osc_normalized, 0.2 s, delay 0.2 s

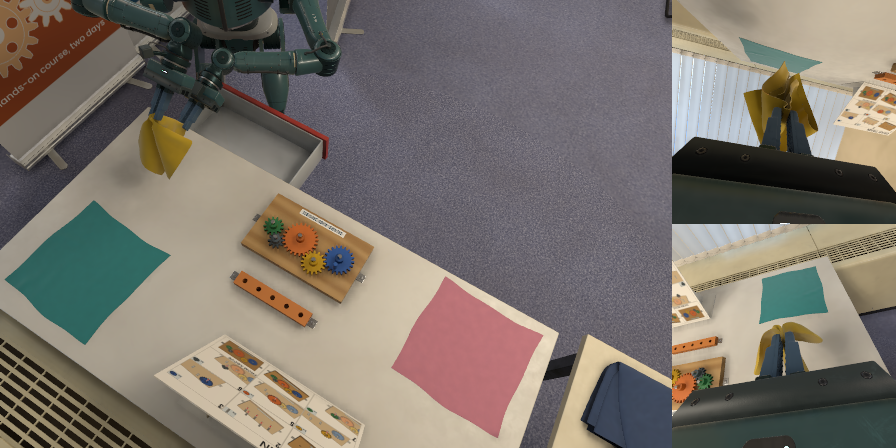R 611 -128 1075, 68 -44 -59, -55 -83 -1, 6. L 567 -88 980, 79 -52 -31, 55 84 0, 10. Base. Camera 1345 231 1955, -42 8 -90, 6 100 6

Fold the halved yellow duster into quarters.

[0.000, 0.000, 0.000, 0.000, 0.000, 0.000, 0.92, -0.013, 0.006, 0.013, 0.000, 0.014, 0.014, 0.91, 0.000, 0.000, 0.000]
